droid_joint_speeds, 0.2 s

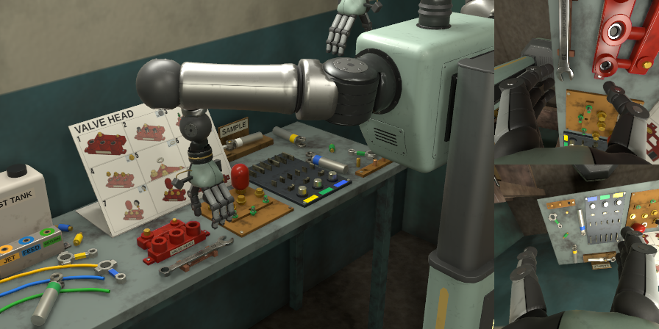R joints 151 36 -132 110 -75 43 62, 474 -240 397, 0 0 -100, 0 100 0, 126, tips 0 -75 145, 23 74 147, 0 74 147, -23 74 147. L joints 100 54 -120 109 -72 5 -34, 433 315 75, -15 -1 -99, 99 5 -15, 78, tips 0 53 145, 23 -43 147, 0 -43 147, -23 -43 147. Torso joints 785. Base. Camera -694 1105 873, 70 -57 -43, -64 -77 -3

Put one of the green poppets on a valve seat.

[0.00, 0.00, 0.00, 0.01, 0.00, 0.00, 0.01, 0.00, 0.000, 0.000, 0.000, 0.000, 0.000, 0.000, 0.000, 0.000, 0.000, 0.000, 0.000, 0.000, -0.14, -0.49, 0.18, -0.13, 0.06, 0.01, 0.38, 0.47, 0.000, 0.000, 0.000, 0.000, 0.038, 0.000, 0.000, 0.035, 0.000, 0.000, 0.033, 0.000, 0.000, 0.000, 0.000, 0.00]
